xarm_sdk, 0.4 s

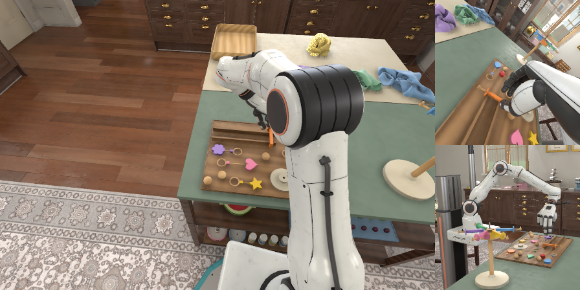R 630 121 891, 1 -12 -99, 13 -98 12, 20, tips 21 46 177, 34 87 178, 9 87 178, -14 57 94, -30 56 85. Base. Camera 15 176 1513, 60 15 -79, 25 -97 0
arm.set_servo_cartesian([630.1, 121.3, 891.5, 172.9, 0.2, 7.7])
arm.set_gripper_position(123)
arm.move_thumb(21.2, 46.0, 176.7)
arm.move_index(33.9, 87.2, 178.0)
arm.move_middle(8.7, 86.9, 177.8)
arm.move_ring(-13.9, 57.0, 93.7)
arm.move_little(-29.9, 55.6, 84.9)
base.move(0.0, 0.0, 0.0)

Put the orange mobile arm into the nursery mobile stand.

arm.set_servo_cartesian([633.0, 129.2, 868.9, 173.4, -0.2, 7.2])
arm.set_gripper_position(126)
arm.move_thumb(21.1, 45.3, 176.9)
arm.move_index(34.1, 87.2, 178.2)
arm.move_middle(8.7, 86.7, 177.7)
arm.move_ring(-13.9, 56.9, 93.4)
arm.move_little(-29.5, 55.6, 85.1)
base.move(-0.1, 0.2, 0.0)
